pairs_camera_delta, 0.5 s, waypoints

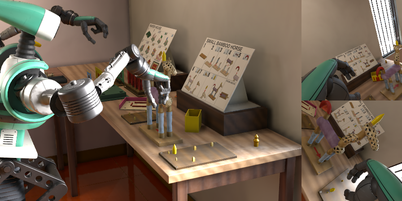R 25 6 1553, 20 95 25, 69 -31 65, 23, tips 15 28 124, 24 66 126, 6 66 125, -10 40 66, -21 39 60. L -227 -272 1938, 48 87 -9, -87 49 1, 39, tips 15 -20 124, 24 -74 125, 6 -74 125, -10 -41 66, -21 -39 60. Base. Camera 635, -3 -96 -28

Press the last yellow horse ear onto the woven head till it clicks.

R: position x=+56 y=+73 z=+25 rotation rx=-4.6 ry=-8.1 rz=-6.7 grip=+1 thumb thumb_x=+0 thumb_y=+0 thumb_z=+0 index index_x=+0 index_y=+0 index_z=+0 middle middle_x=+0 middle_y=+0 middle_z=+0 ring ring_x=+0 ring_y=+0 ring_z=+0 little little_x=+0 little_y=+0 little_z=+0 | L: position x=+0 y=+0 z=+0 rotation rx=+0.1 ry=+0.0 rz=+0.2 grip=-1 thumb thumb_x=+0 thumb_y=+0 thumb_z=+0 index index_x=+0 index_y=+0 index_z=+0 middle middle_x=+0 middle_y=+1 middle_z=+0 ring ring_x=+0 ring_y=+0 ring_z=+0 little little_x=+0 little_y=+0 little_z=-1 | base forward=-1 left=+0 turn_left=+0.0
